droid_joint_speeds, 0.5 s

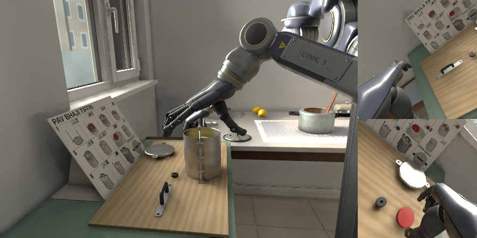R joints 57 72 -120 101 24 -50 77, 484 -210 69, 0 0 -100, 100 1 0, 45, tips 15 6 124, 15 88 125, 6 43 74, -10 41 66, -21 40 59. L joints 89 60 -82 128 51 -82 30, 399 290 243, 0 -1 -100, -100 0 0, 96, tips 16 37 106, 21 -130 107, 4 -130 108, -12 -131 104, -30 -123 86. Torso joints 634. Base. Camera 354 830 429, 18 -95 -25, -98 -18 -5

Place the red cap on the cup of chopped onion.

[-0.01, -0.20, -0.09, -0.21, -0.21, 0.11, 0.04, 0.52, 0.000, 0.000, 0.000, 0.000, 0.000, 0.000, 0.000, 0.000, 0.000, 0.000, 0.000, 0.000, 0.000, 0.000, 0.000, 0.00, 0.00, 0.00, 0.00, 0.00, 0.00, 0.00, 0.00, 0.000, 0.000, 0.000, 0.000, 0.000, 0.000, 0.000, 0.000, 0.000, 0.000, 0.000, 0.000, 0.000, 0.000, 0.000, 0.000, 0.000, 0.000, 0.000]
